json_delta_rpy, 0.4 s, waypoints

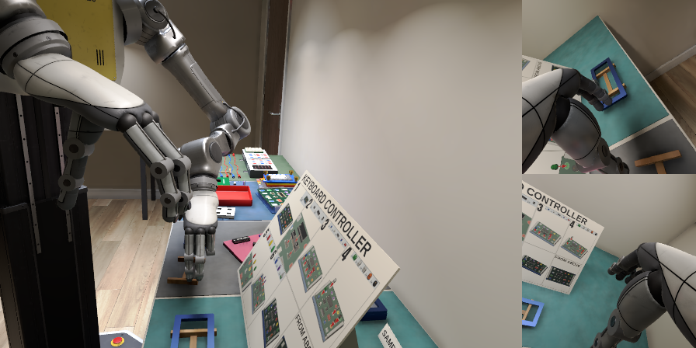R 626 -260 342, 4 2 -100, 91 41 5, 104, tips 9 -10 133, 25 112 135, 7 113 135, -11 113 131. L 468 20 82, -1 -1 -100, -68 73 -1, 86, tips 10 0 134, 25 -102 135, 7 -102 135, -11 -43 71. Base. Camera 927 -482 480, -50 82 -28, 84 53 6

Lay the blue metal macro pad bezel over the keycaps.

{"right": {"position": {"x": -0.1, "y": -0.7, "z": -0.1}}, "left": {"position": {"x": 49.6, "y": -56.7, "z": -0.4}, "rotation": {"roll": 0.3, "pitch": -1.2, "yaw": 37.3}, "grip": 0.82, "thumb": {"thumb_x": 0.3, "thumb_y": -0.1, "thumb_z": 0.2}, "index": {"index_x": 0.0, "index_y": 0.7, "index_z": 0.2}, "middle": {"middle_x": 0.0, "middle_y": 0.2, "middle_z": 0.0}, "ring": {"ring_x": 0.0, "ring_y": 0.0, "ring_z": 0.1}}}
